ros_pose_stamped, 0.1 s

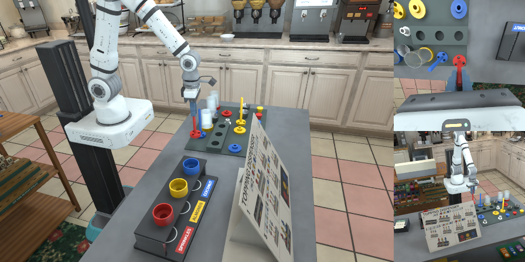R 449 50 185, -1 1 -100, 15 -99 -1, 11. Base. Camera 799 -819 690, -31 78 -54, 94 33 -6
pose: {position: {x: 0.4486, y: 0.0499, z: 0.1855}, orientation: {x: -0.997, y: -0.074, z: 0.003, w: 0.004}}
gripper: {position: 0.0110}
base: {forward: 0.0000, left: 0.0000, turn_left: 0.000}

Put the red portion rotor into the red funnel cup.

pose: {position: {x: 0.4529, y: 0.0233, z: 0.2273}, orientation: {x: -0.997, y: -0.074, z: 0.004, w: 0.003}}
gripper: {position: 0.0074}
base: {forward: 0.0001, left: 0.0000, turn_left: 0.000}
